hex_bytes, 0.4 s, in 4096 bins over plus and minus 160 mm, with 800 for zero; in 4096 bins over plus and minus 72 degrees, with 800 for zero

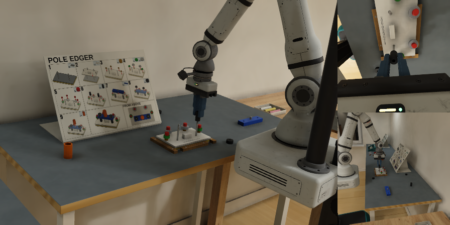R 148 505 1489, 0 100 0, -63 0 78, 16. Base. Camera 614, 3 33 95, 100 -8 0

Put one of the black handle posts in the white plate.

800801862800800800FFF800800800
